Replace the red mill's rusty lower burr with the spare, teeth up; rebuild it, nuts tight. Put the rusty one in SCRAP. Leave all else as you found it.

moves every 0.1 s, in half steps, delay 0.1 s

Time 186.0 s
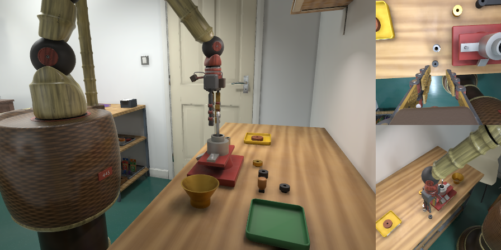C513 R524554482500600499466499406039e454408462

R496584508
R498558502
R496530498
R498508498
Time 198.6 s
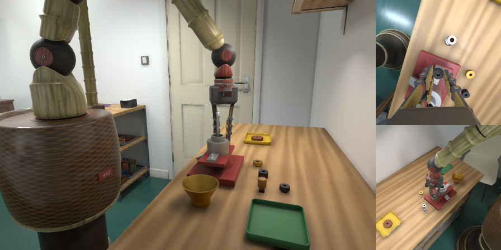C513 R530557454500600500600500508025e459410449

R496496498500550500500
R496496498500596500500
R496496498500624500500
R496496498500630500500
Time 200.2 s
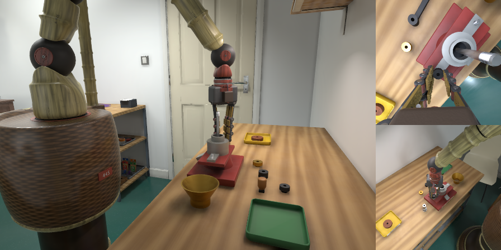C513 R530558454501600500400501490024e459410449

R498496498500630500500
R498496498500628500500
R498496498500628500500
R498496498500620500510
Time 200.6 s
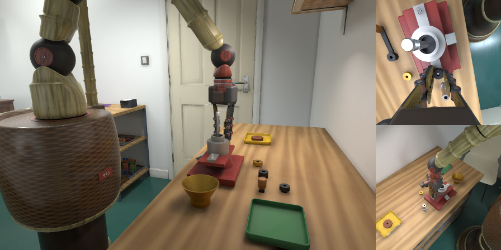C513 R530558454501600500430501572024e459410449

R498496498502580500500
hold
R496496498500506500500
hold
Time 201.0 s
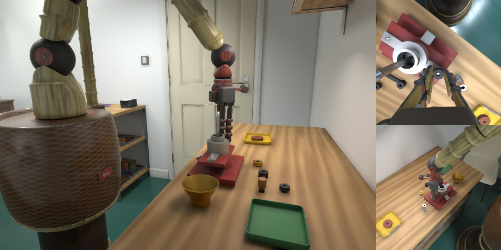C513 R530558454501600500470500596035e459410448

hold
R498496500500490500500
R498496500500450500500
R498496498500404500500
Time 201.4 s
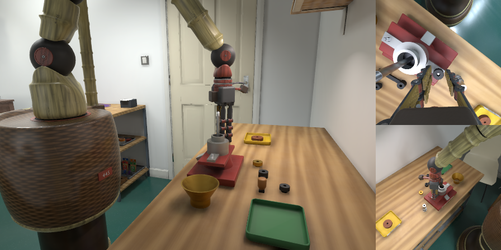C513 R530558454501600500465500594034e459410449

R498496498500378500500
R498496498500372500500
R496496500500372500500
R496498500500372500500
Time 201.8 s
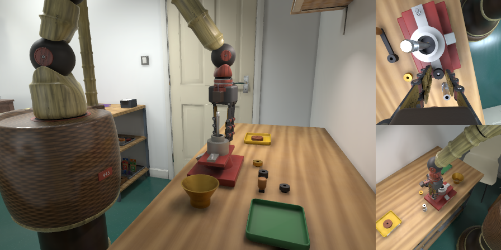C513 R530557454501600500407501538034e459410449

R496498500500372500500
R498496498500372500500
R498496498500372500500
R498496498500372500500
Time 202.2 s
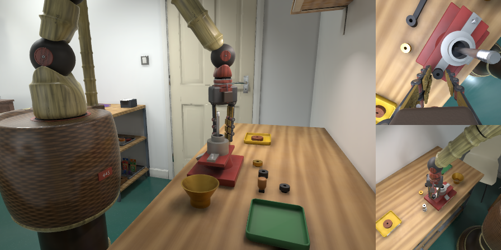C513 R530558454501600500413501451034e459410449

R498496500500370500500
R498496500500370500500
R498496500500372500500
R496496498500372500500
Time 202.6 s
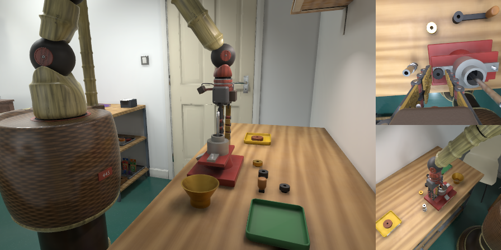C513 R530558454501600500484500401034e459410449

R496496498500372500500
R498496500500372500500
R498498500500372500500
R498498500500372500500
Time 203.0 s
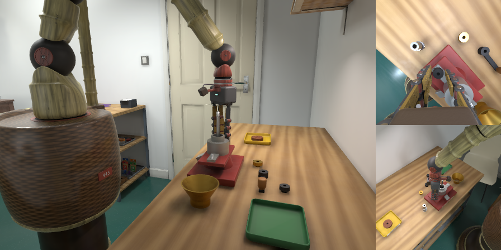C513 R530557454500600500567500426034e459410449

R496498498500372500500
R498496498500380500480
R496496500500420498500
R498496500
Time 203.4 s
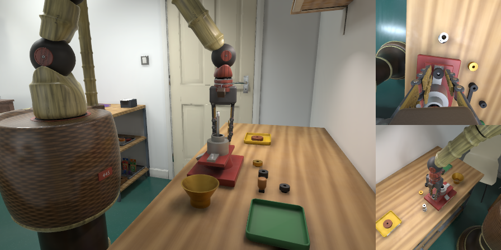C513 R530558454500600500600500501034e459410449

R496496500
R498496498500500500500
R496496498
hold
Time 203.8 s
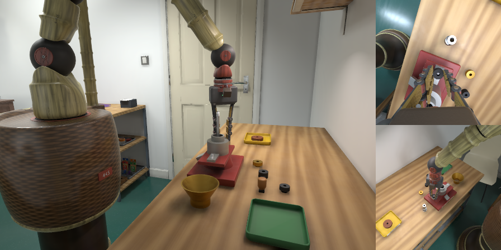C513 R530558454501600500600499508025e459410449

hold
hold
hold
R496496498500550500500
